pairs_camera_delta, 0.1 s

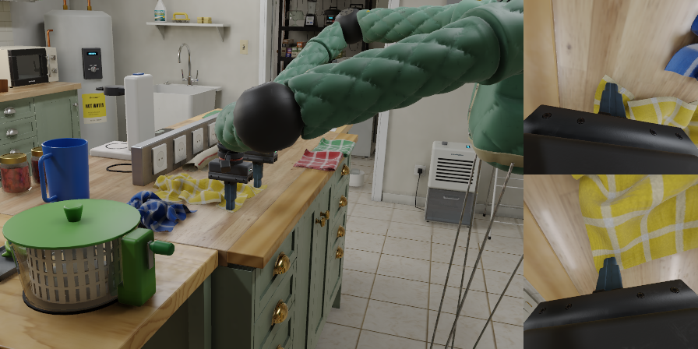R -13 27 1593, -3 96 28, -94 -12 31, 0. L -85 83 1398, -3 96 28, -94 -12 31, 0. Base. Camera 1400, 2 -96 -28

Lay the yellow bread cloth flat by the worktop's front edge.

R: position x=+20 y=+2 z=-1 rotation rx=+0.0 ry=+0.0 rz=-0.2 | L: position x=+18 y=+4 z=-7 rotation rx=-0.1 ry=+0.0 rz=-0.2 | base forward=+0 left=+0 turn_left=+0.0
